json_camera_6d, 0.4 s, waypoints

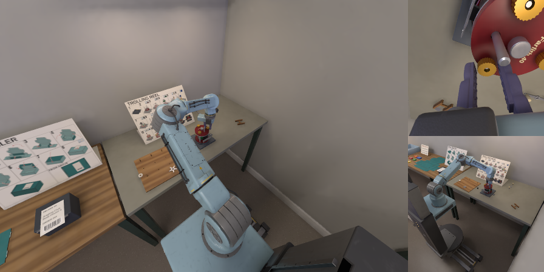R 37 -56 911, 0 72 70, -96 -20 21, 25. Base. Camera 1512, 0 -72 -70
{"arm": {"position": [0.037, -0.056, 0.911], "rotation": [-0.292, 0.667, -0.686, -0.957, -0.201, 0.211], "gripper": 0.025}, "base": [0.000, 0.000, 0.000]}

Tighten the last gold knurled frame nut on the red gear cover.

{"arm": {"position": [0.036, -0.065, 0.918], "rotation": [0.591, 0.563, -0.578, -0.806, 0.412, -0.424], "gripper": 0.025}, "base": [0.000, 0.000, 0.000]}
